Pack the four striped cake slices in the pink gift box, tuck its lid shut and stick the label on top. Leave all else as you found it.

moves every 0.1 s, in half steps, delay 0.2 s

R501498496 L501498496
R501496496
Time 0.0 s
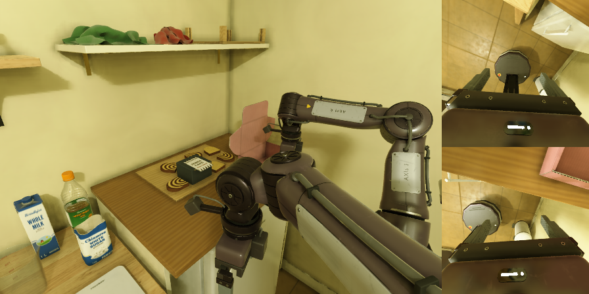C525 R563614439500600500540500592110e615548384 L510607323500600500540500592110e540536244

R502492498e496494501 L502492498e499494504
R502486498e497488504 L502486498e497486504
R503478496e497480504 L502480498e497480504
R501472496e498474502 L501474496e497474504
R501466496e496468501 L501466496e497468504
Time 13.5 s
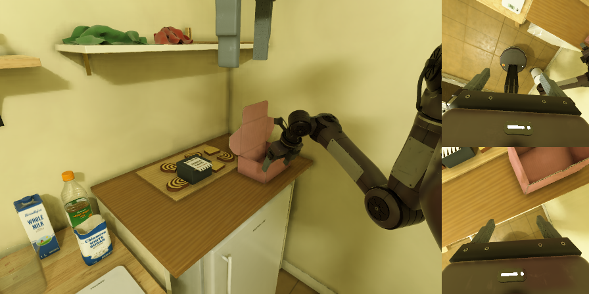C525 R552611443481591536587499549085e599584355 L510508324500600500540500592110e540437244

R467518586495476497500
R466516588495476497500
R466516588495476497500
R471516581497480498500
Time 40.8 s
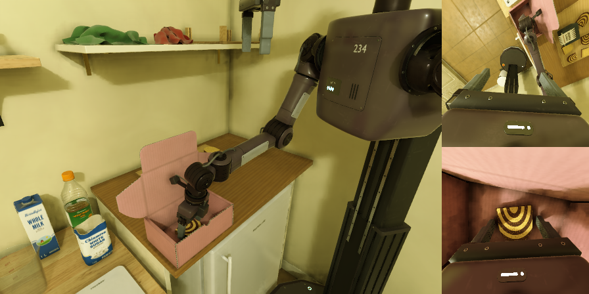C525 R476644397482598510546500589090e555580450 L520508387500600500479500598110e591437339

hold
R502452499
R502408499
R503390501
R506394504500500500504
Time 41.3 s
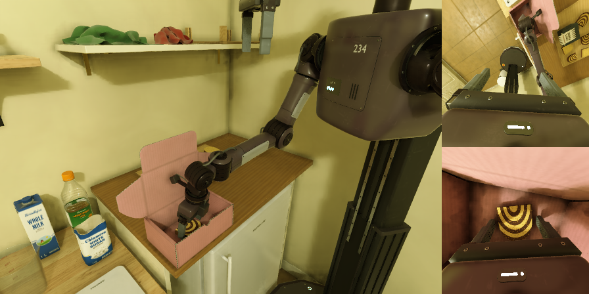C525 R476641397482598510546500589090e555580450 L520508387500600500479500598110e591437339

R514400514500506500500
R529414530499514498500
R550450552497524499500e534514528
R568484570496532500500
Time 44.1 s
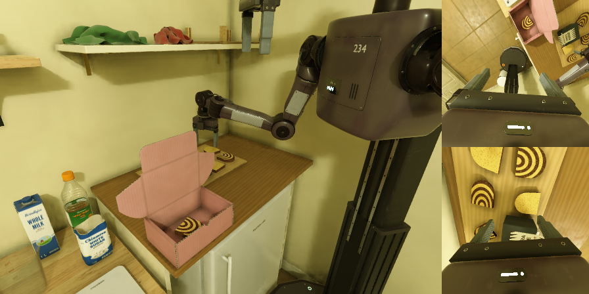C525 R482614505500600503587502450094e564580475 L520508387500600500479500598110e590437339

R449518573498530501500
R459540561498524501500
R477562535501514502500
R493572509
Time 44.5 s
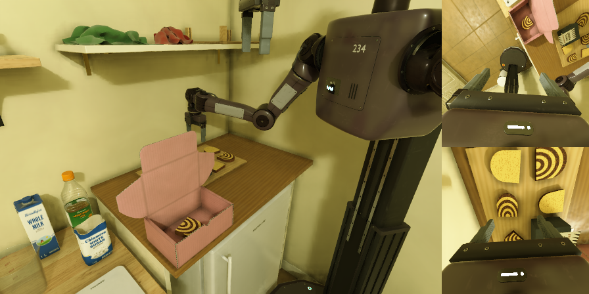C525 R469616523501600500571499430094e546571480 L520508387500600500479500598110e591437339

R503548497
R503514497503500501500
hold
hold
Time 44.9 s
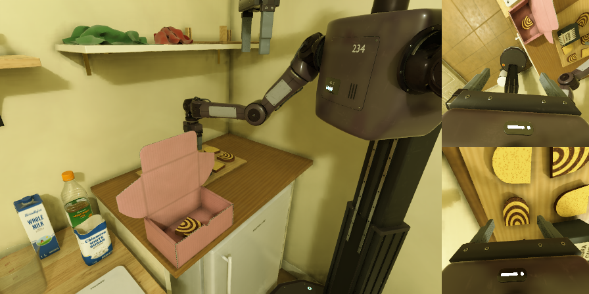C525 R466629527501600499566499425094e540568479 L520508387500600500479500598110e591437339

hold
hold
R502528495500498500500
R503558492500496500500
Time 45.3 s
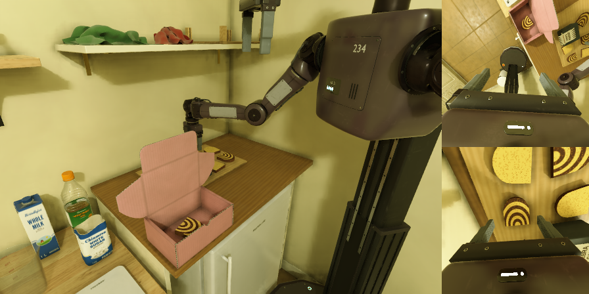C525 R466629527500600500566500425094e540568479 L520507387500600500479500598110e591437339

R503562492
R503550497
R504530499
R504512499
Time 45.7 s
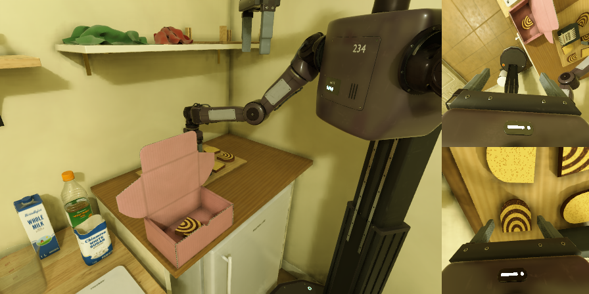C525 R466639527501600500568499426094e539567478 L520508387500600500479500598110e591437339

R506504498
hold
hold
R501496497500500500466
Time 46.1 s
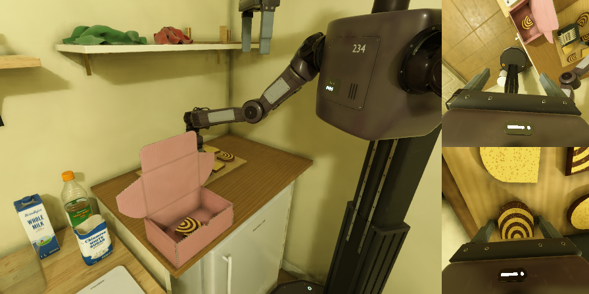C525 R466644527501600500568500426094e537566478 L520508387500600500479500598110e591437339

hold
hold
R504496499
hold
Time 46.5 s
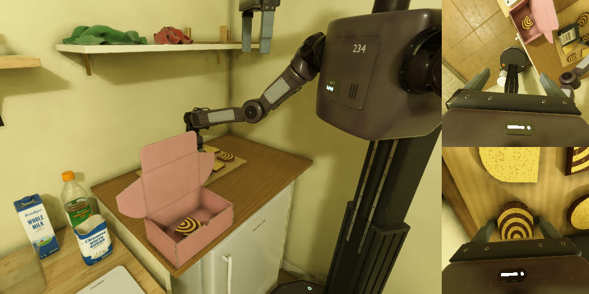C525 R466644526501600500568499426094e537566478 L520508387500600500479500598110e591437339

hold
hold
hold
hold
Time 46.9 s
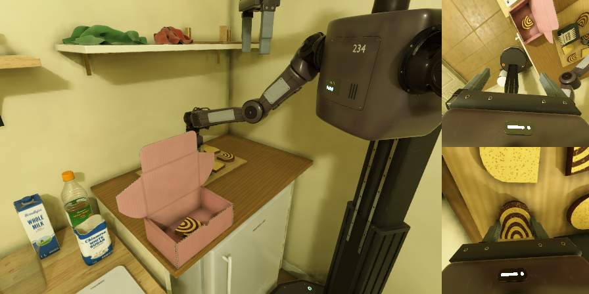C525 R466644526501600500568499426061e537566478 L520508387500600500479500598110e591437339

hold
hold
hold
R505496496
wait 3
R504482499
R504462499e511510500
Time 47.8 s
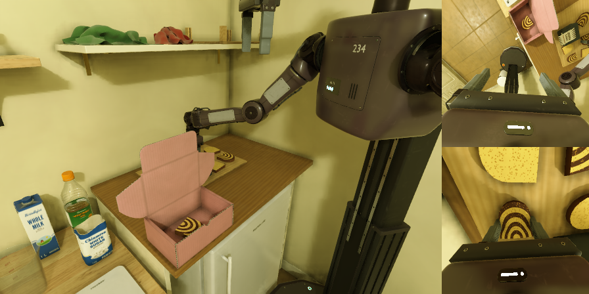C525 R466644526501600500568500426061e538566478 L520508387500600500479500598110e591437339

R504430499e516512502
R504404499
R503390497
R509394490500496500500
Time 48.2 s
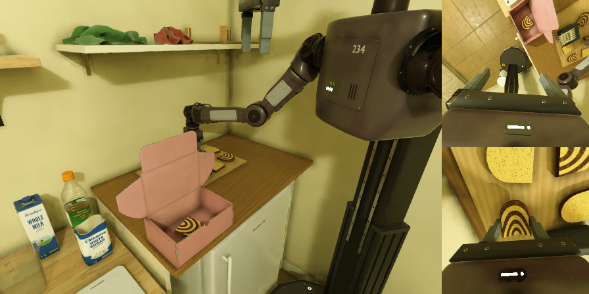C525 R466633526500600500568500426061e541569478 L520507387500600500479500598110e591437339

R527418464500486500500
R548450436500476500500
R561476419500468500500
R564492411499464498500
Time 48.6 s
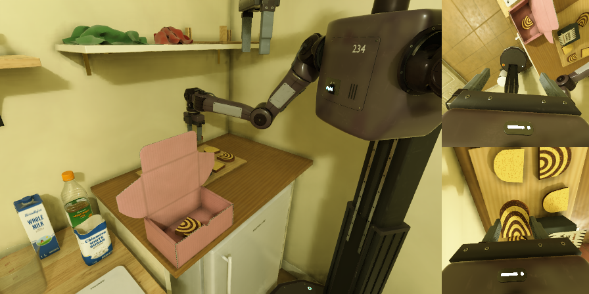C525 R470614521500600501573501432061e546571480 L520508387500600500479500598110e591437339

R566500408497464499500
R566502410497464499500
R566502410499464498500
R564500411499464498500
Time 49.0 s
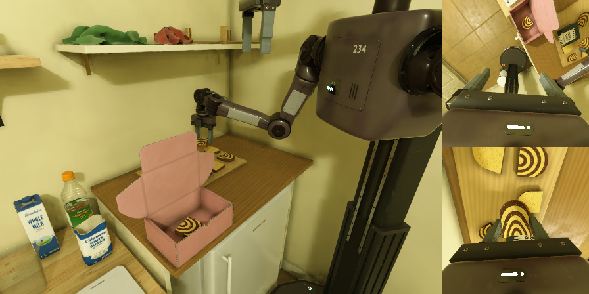C525 R483612502499600500588501453061e562580475 L520507387500600500479500598110e591437339

R564500411500464500500
R566500410500464500500e571508473
R566500410499464498500
R564500411499466498500
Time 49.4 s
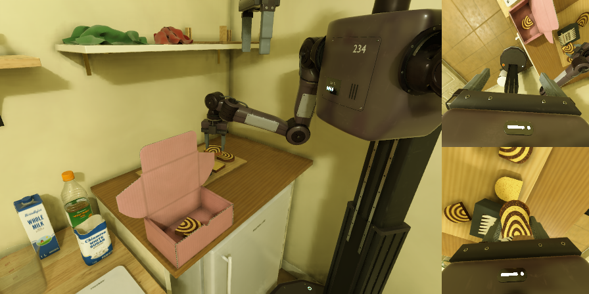C525 R497613483500600501598501479061e579584470 L520508387500600500479500598110e591437340

R564502411498466501500
R562502410498464501500
R553500409499462498500
R538500410499462498500
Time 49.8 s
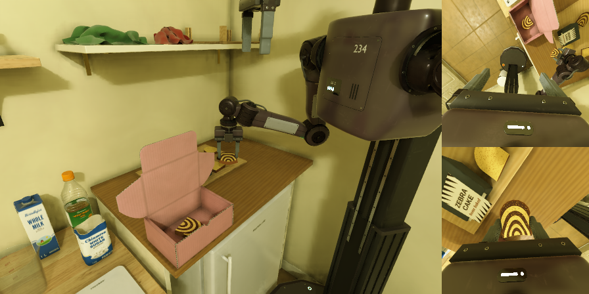C525 R511613463499600500600501506061e595584466 L520508387500600500479500598110e590437340

R517500410500464500500
R496500412500464500500
R472500415500464500500
R453500415498462501500
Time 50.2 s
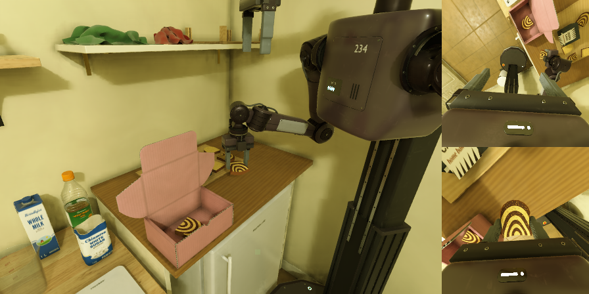C525 R517613443500600501594500533061e600583469 L520507387500600500479500598110e590437340

R438498417497462499500
R432496417498464501500
R429496420500466500500
R429498420500466500500
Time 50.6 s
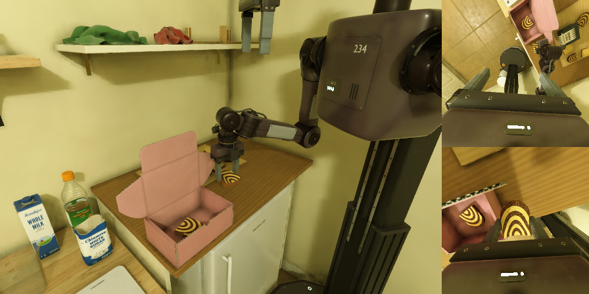C525 R505614425500600500581499559060e586585463 L520508387500600500479500598110e590437340

R429498420498464501500
R429498420499464503500
R429498420499466503500
R433498427498468501500
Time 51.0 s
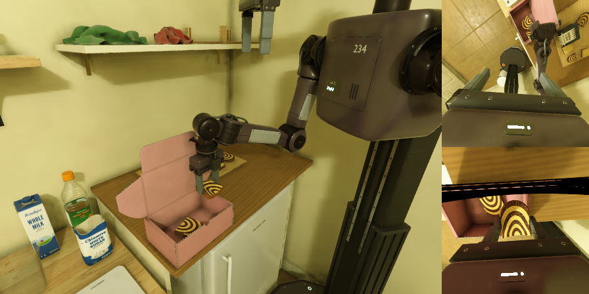C525 R489614407501600501562499578060e568584450 L520508387500600500479500598110e590437340

R459496456498480501500
hold
hold
R504498505499500503500
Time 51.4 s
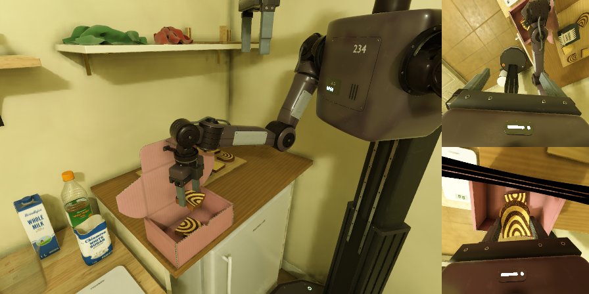C525 R477613395501600501546499589060e554578440 L520508386500600500479500598110e591437340

hold
R500508500
R497532499
R496552501
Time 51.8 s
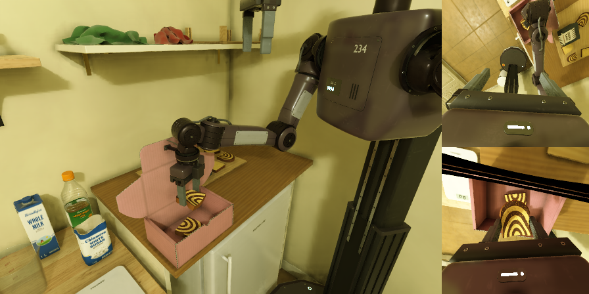C525 R478613395499600500546500589061e555578440 L520507387500600500479500598110e591437339

R499560503
R503562501
R503564501
R503558501
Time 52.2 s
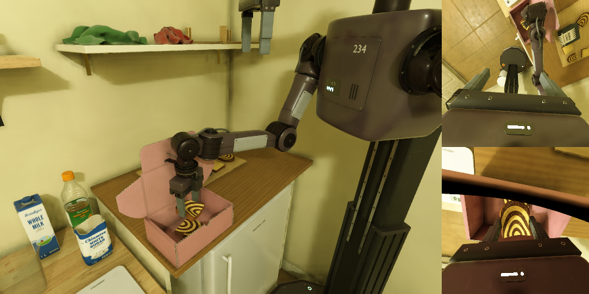C525 R477625395500600500546500589061e555578440 L520508387500600500479500598110e591437340

R503542501
R502528499
R502522499
R503518501
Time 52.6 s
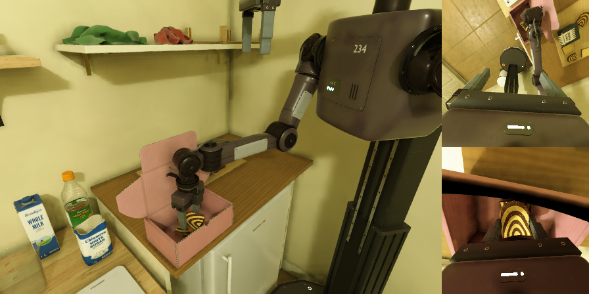C525 R477637395500600500546500589061e556579441 L520508387500600500479500598110e591437340

R503514501
R503510501500500500530
hold
hold
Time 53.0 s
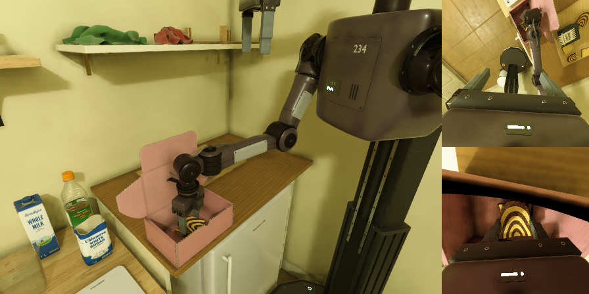C525 R477641395500600500546500589061e556579440 L520508387500600500479500598110e591437340

hold
hold
hold
hold
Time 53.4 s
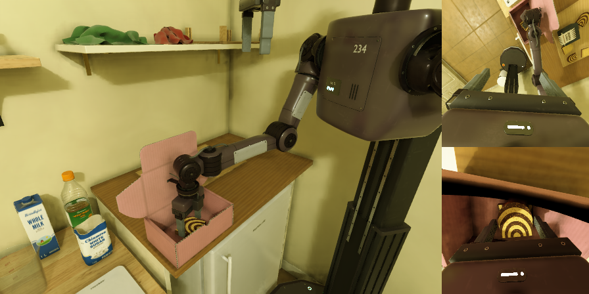C525 R477641395500600500546500589089e556578440 L520508387500600500479500598110e591437340

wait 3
R501500502
hold
hold
R503454501
R503408501
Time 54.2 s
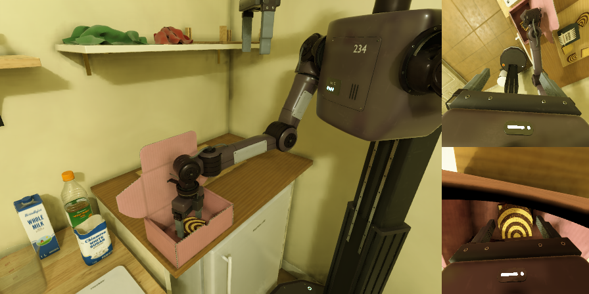C525 R477641396500600500546500589090e556578440 L520508387500600500479500598110e591437340

R503392501
R506398504500500500504
R517412521501498502500
R532434545500496504500
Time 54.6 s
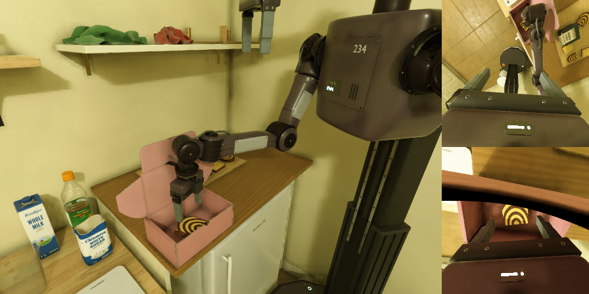C525 R477623396499600500546501589090e556579441 L520508387500600500479500598110e591437340

R547464568499494509500
R555490582498494511500e578528547
R561502586498494511500
R561504586499494513500
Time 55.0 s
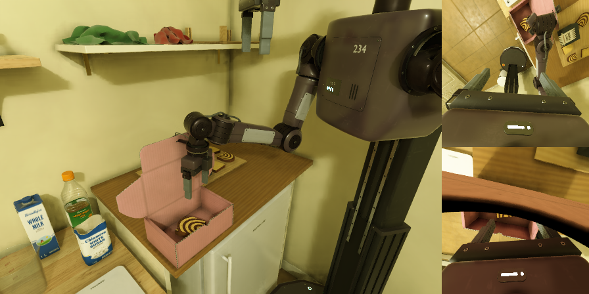C525 R484611407494600499543504590090e562582447 L520508387500600500479500598110e591437339

R558504585501494513500
R556504584502494512500
R556502585504494511500
R554502586504494511500
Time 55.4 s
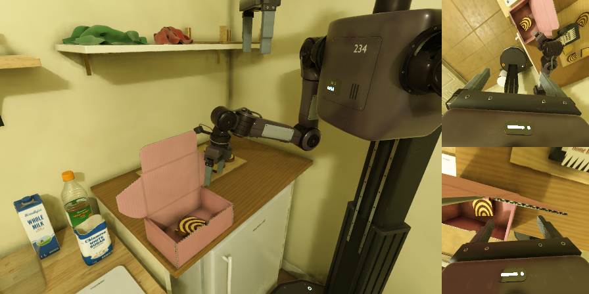C525 R497612426484599497538509592094e583586457 L520507387500600500479500598110e590437340

R542502593506494510500
R526502597508494510500
R503502597509492507500
R476502595510492505500
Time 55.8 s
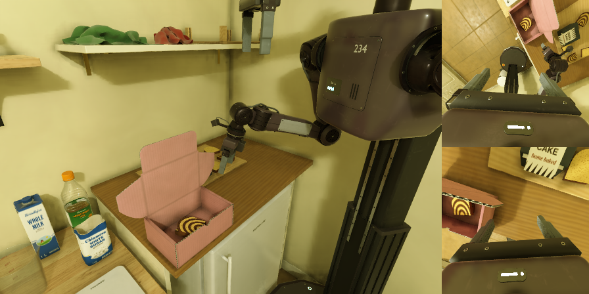C525 R507613446476597500533509594094e605582462 L520507387500600500479500598110e590437340

R445502581508492505500
R425500567508494503500
R412498555505494502500
R408496550505494502500
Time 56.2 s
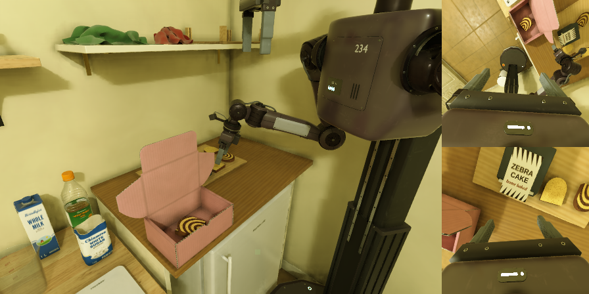C525 R499613465471596504527504596094e604583453 L520508387500600500479500598110e590437340

R408496546504494500500
R409496543504494499500
R409496541501494497500
R409496541500494496500
